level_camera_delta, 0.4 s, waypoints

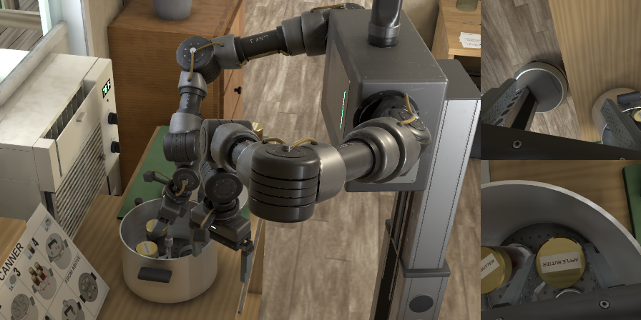R -200 1231 1474, -44 90 3, 7 0 100, 57. L -19 965 1052, 0 100 0, -80 0 59, 110. Base. Camera 1334, 1 56 83, 100 -2 0

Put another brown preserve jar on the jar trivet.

R500501500500500500514 L500500501500501500500 B500500500
